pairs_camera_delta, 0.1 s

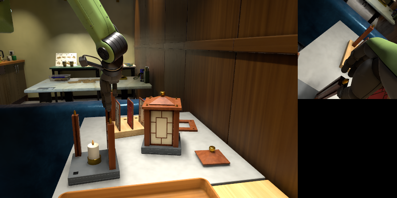R -142 22 724, 1 97 25, -27 -23 93, 29, tips 15 25 125, 24 69 126, 7 68 125, -10 41 66. Base. Camera 402, 0 -97 -25

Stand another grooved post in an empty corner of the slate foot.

position x=-1 y=-4 z=+0 grip=-1 thumb thumb_x=+0 thumb_y=+0 thumb_z=+0 index index_x=+0 index_y=+0 index_z=+0 middle middle_x=+1 middle_y=+1 middle_z=+0 ring ring_x=+0 ring_y=+0 ring_z=+0
